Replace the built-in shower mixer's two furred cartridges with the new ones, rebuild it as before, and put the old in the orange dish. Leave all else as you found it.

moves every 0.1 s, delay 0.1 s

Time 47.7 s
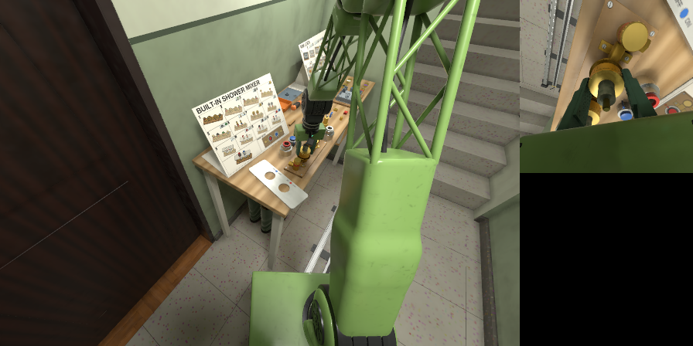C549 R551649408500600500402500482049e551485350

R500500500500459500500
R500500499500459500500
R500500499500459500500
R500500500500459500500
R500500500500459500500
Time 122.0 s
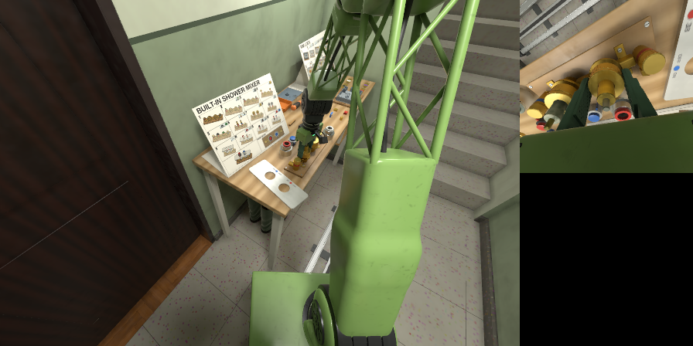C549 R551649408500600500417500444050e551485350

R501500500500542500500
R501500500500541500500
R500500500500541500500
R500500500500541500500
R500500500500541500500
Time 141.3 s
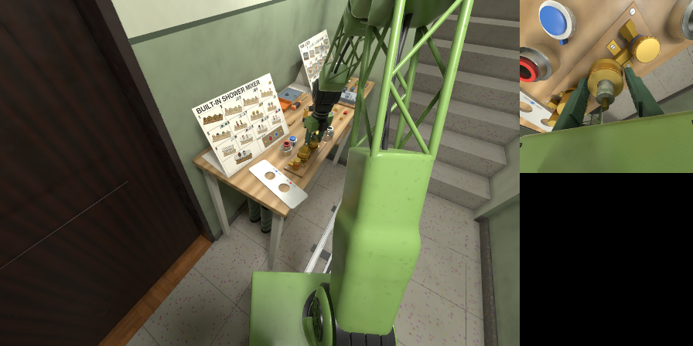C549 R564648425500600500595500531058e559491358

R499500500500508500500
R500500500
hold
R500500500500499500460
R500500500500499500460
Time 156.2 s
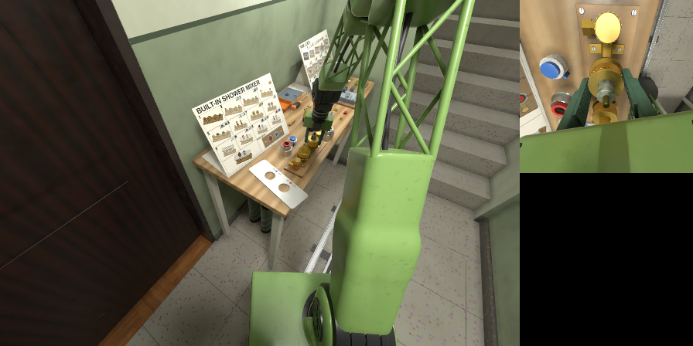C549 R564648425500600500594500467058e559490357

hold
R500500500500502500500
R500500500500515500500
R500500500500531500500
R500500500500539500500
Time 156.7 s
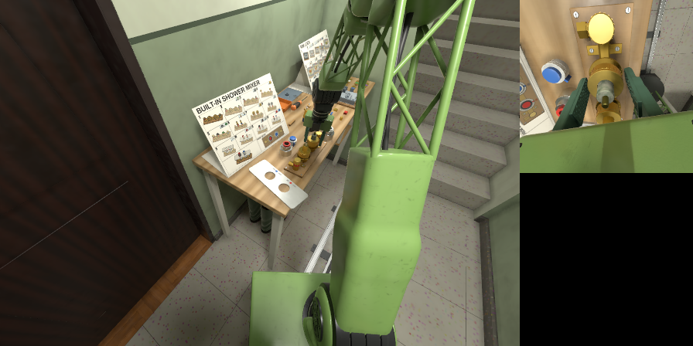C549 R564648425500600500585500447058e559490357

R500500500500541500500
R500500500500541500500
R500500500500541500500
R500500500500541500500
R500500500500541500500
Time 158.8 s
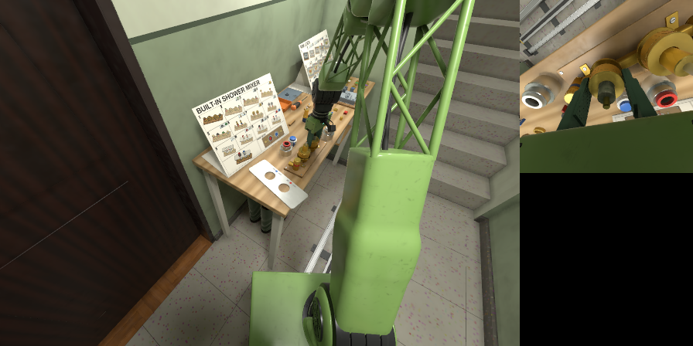C549 R564648425500600500424500435049e559490357

R500499500500496500490
R500499500500482500500
R500499500500467500500
R500499500500460500500
R500499500500459500500
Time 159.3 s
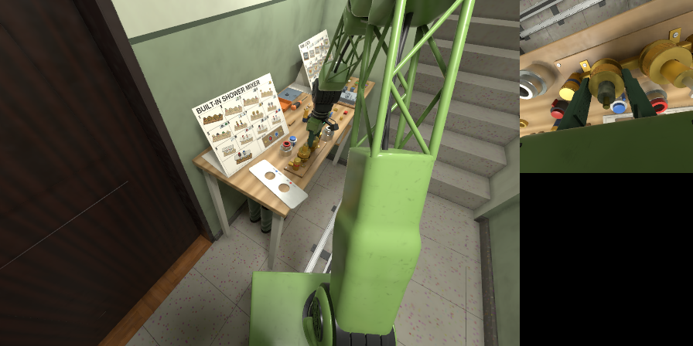C549 R564648425500600500450500414049e559490357

R500499500500459500500
R500499500500459500500
R500499500500459500500
R500499500500459500500
R500499499500459500500
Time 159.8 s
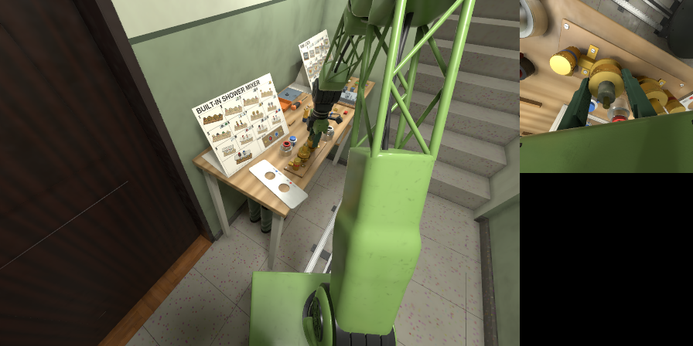C549 R564648425500600500523500403049e559490357

R500499499500459500500
R500499499500459500500
R500499499500459500500
R500499499500459500500
R500495499500466500500
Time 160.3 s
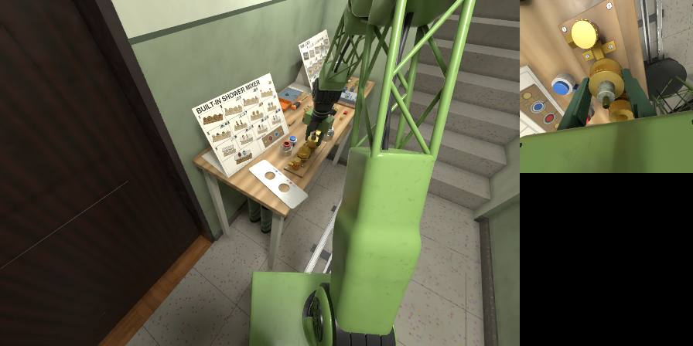C549 R564647425500600500584501445049e559490357

R500485499500481500500
R500472499
R500461500
R499460506499506500500
R495472520499519500500
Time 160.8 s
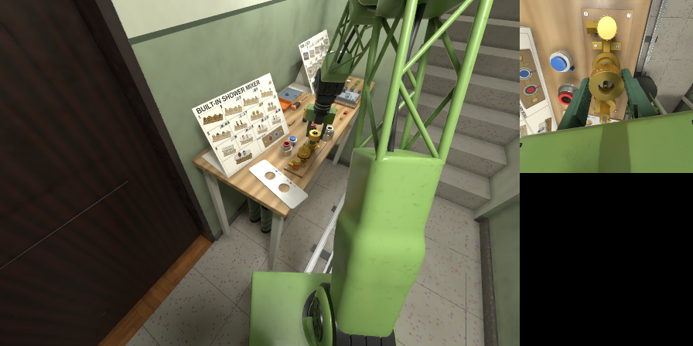C549 R564634425500600500594501466049e558484348

R490492535500531500500
R488514542500535500500
R489530541500536500500
R490540538500536500500
R491541531501536500500
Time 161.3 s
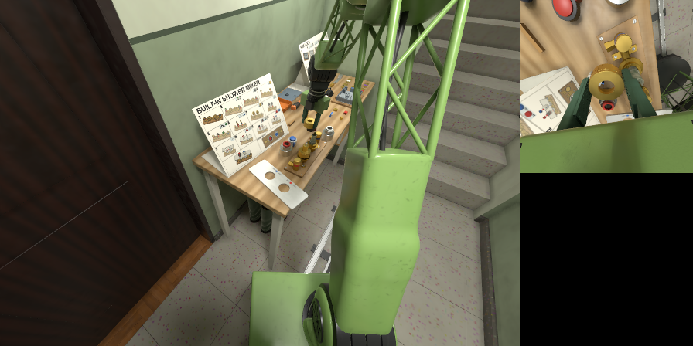C549 R559638443500600499561500420049e555495364

R493538522501536499500
R496533514501536500500
R498524507501536500500
R500516503500530500500
R500507500500516500500
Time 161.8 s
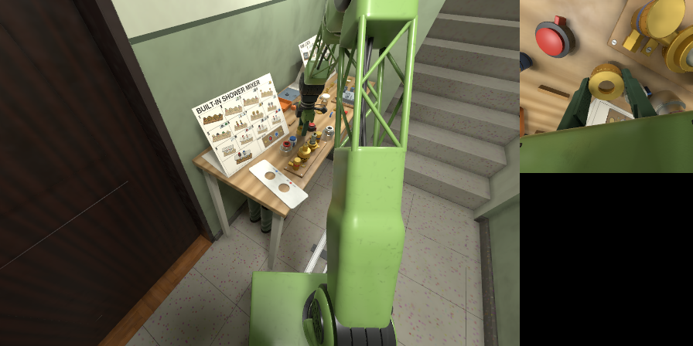C549 R556655452500600500499500400049e554505376

hold
hold
R500500500500500500500
R500503500
R500509500
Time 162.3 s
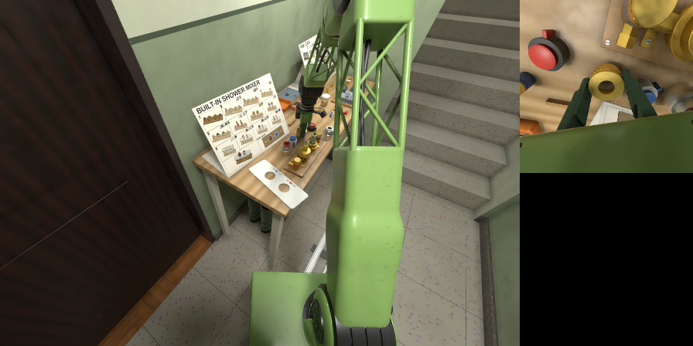C549 R556657452500600500490500400049e554506377

R500513500
hold
R500501500
hold
hold
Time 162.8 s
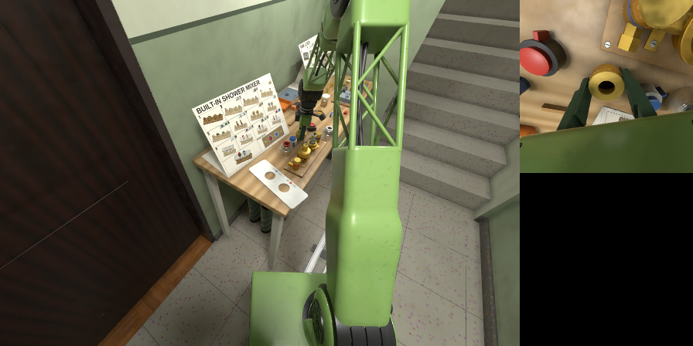C549 R556660452500600500491500400049e554508379

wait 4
R500500500500500500515
hold
hold
hold
R500496500
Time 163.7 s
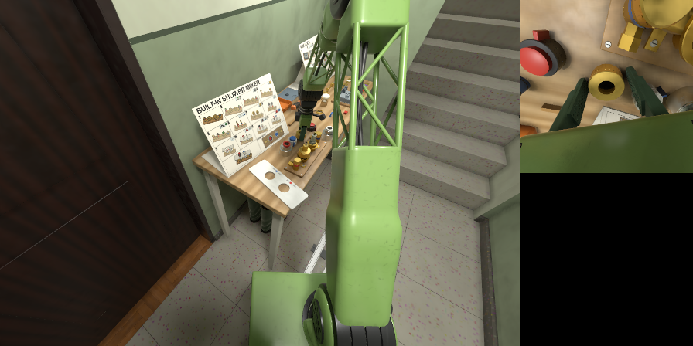C549 R556660453500600500491500400064e554508379

R500483500
R501467497500502500500
R504455487500508500500
R507451475500516500500
R510452462500525500500
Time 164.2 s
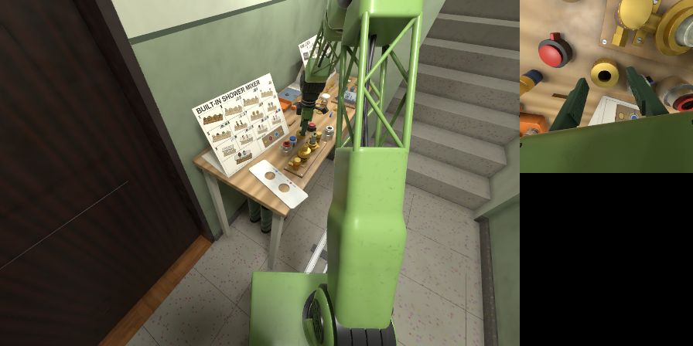C549 R557645449500600500482500402064e555497366

R513460454500530500500
R514474450499526500500
R512491454499519500500
R507516472499510500500
R503534490
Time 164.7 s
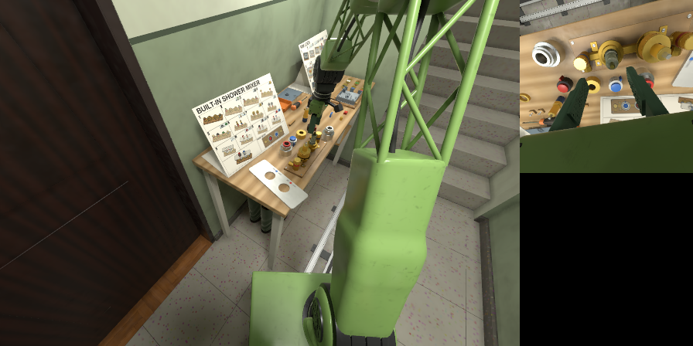C548 R563632426500600501443501418064e558484348

R500537501
R500524500500500500500
R500511500
hold
hold
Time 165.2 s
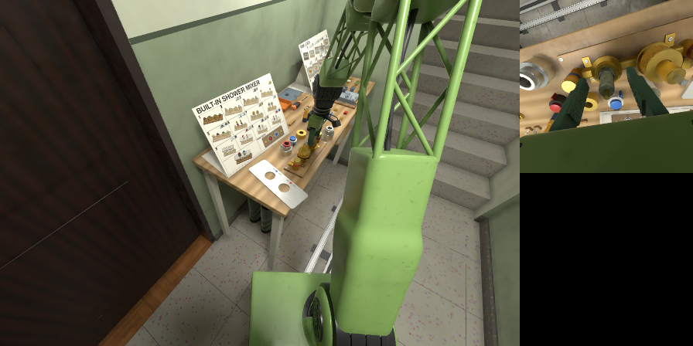C549 R564645425500600500442500418064e558489355

R500500500500500500460
R500500500500500500460
R500500500500500500460
R500500500500500500460
R500500500500500500463
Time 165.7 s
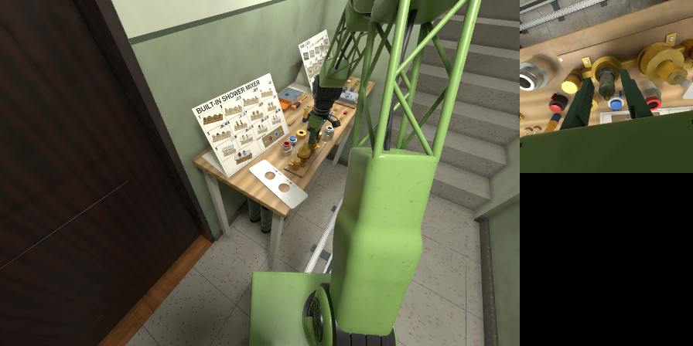C549 R564645425500600500442500418030e558489355

hold
hold
R500494500
R500485500
R500474499
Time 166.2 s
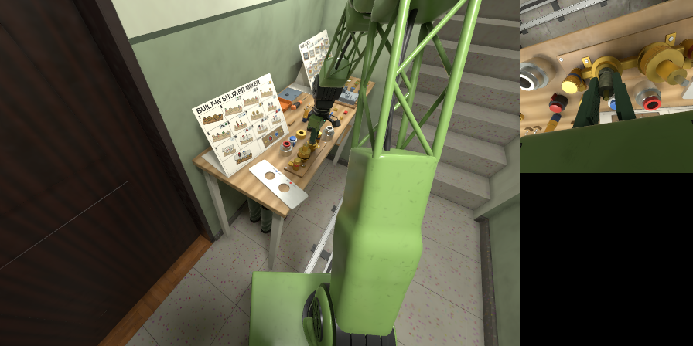C549 R564643425500600500442500418021e558488353

R500466500
R500461512
R502462531
R501470549
R499479560
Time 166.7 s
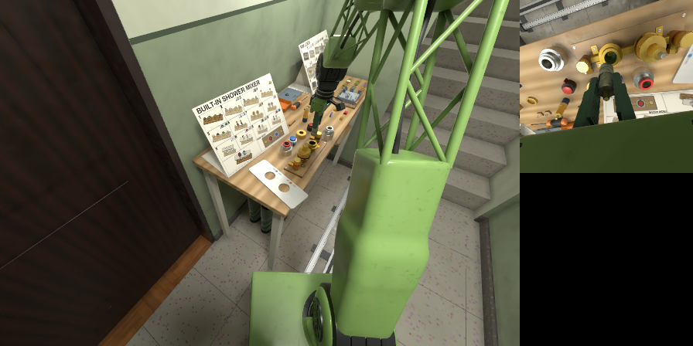C548 R564625433500600500442500418021e558485349

R496487565
R493492566
R490496566
R487499566
R484502566
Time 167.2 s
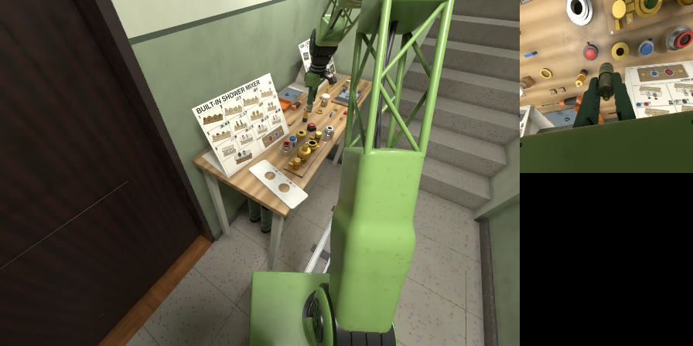C549 R561619468500600499442499418021e556500370

R480504565
R477508563
R476511562
R473516560
R471521557
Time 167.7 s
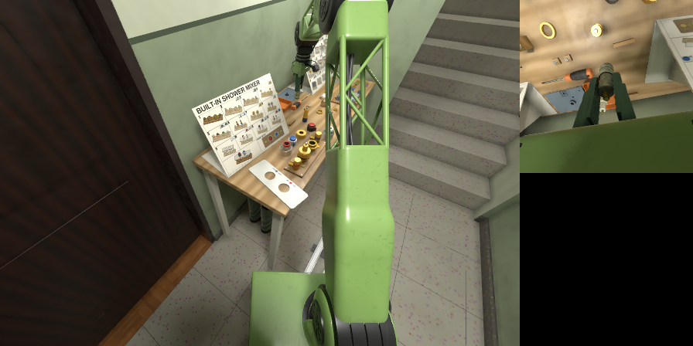C549 R550622501500600499442500418021e550525395

R472527550
R475532540
R483532526
R491526513
R496516504
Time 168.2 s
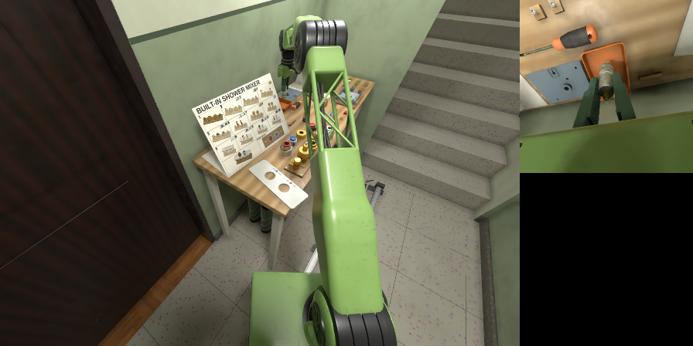C549 R538637522500600500442500418021e544548410

R498507501
hold
hold
R500500499
R500506500
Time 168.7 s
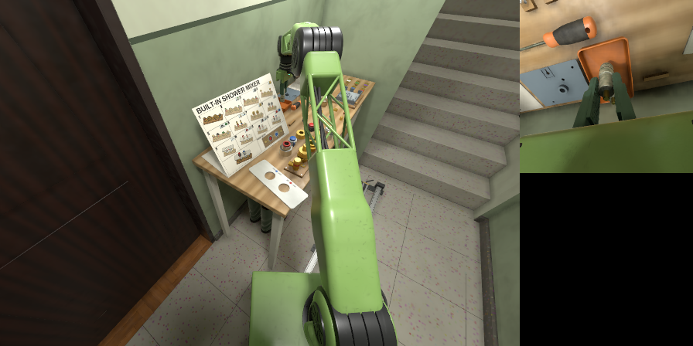C549 R537640523500600500442500418021e543549411

R501512500
R501517500
R500517500
R499514500
R500511500
